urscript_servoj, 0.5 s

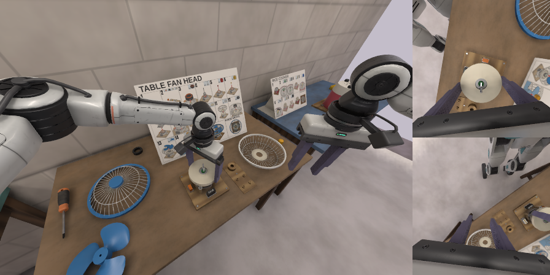R joints 79 67 -64 120 94 -106 69, 380 -300 228, 0 0 -100, 28 96 0, 53. L joints 97 8 -110 83 99 -72 35, 463 -4 105, 0 0 -100, 61 79 0, 115. Torso joints 397. Base. Camera 153 -3 572, 73 -3 -68, -4 -100 0
servoj([1.3835, 1.1608, -1.1248, 2.0872, 1.6442, -1.8429, 1.2023]) # right
rq_move(150) # right
servoj([1.6876, 0.1357, -1.9132, 1.4533, 1.7266, -1.2630, 0.6155]) # left
rq_move(26) # left
set_torso([0.397])
set_base([0.000, 0.000, 0.0000])

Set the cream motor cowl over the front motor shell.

servoj([1.6690, 0.1321, -1.9223, 1.4468, 1.7111, -1.2484, 0.6168]) # left
rq_move(46) # left
set_base([0.000, 0.000, -0.0001])
